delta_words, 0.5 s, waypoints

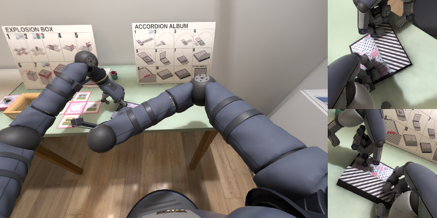R -158 458 313, -9 95 30, 31 -26 91, 11, tips 17 29 106, 17 66 108, 6 43 74, -10 40 66, -21 39 60. L -238 454 402, -29 95 6, -94 -30 18, 26, tips 17 -18 106, 16 -75 106, 6 -44 74, -10 -40 66, -21 -39 60. Head -10 50. Camera 469, 0 76 65, 100 0 0

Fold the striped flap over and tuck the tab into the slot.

R left 2 down 3 near 1 tipaway 0 close 1i500498500m500500500r500500500l500500500 L left 2 down 7 tipleft 1 open 1t500500500i499497502m500500500r500500500l500500500
